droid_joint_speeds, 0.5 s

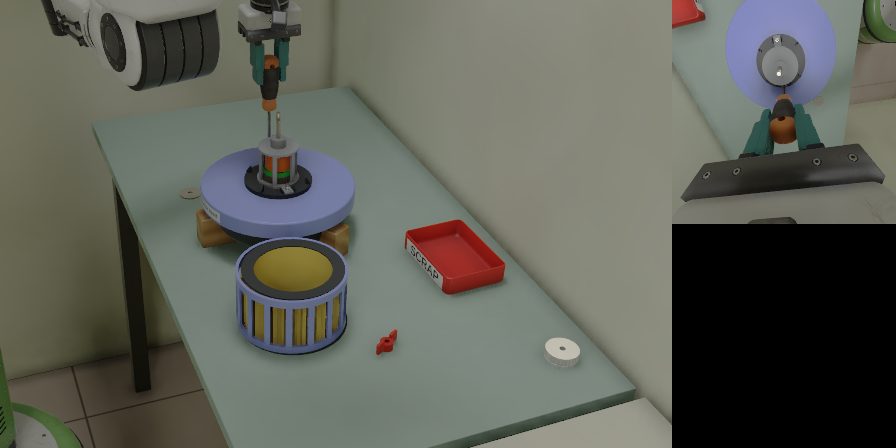R joints -138 76 82 84 -74 -96 -72, 293 528 286, -1 1 -100, -79 -61 0, 30. Torso joints 517. Base. Camera 760 -981 998, -18 82 -54, 97 24 3

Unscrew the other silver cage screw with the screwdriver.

[-0.03, 0.09, 0.12, 0.00, -0.13, 0.12, 2.13, 0.78, 0.000, 0.000, 0.000, 0.000]
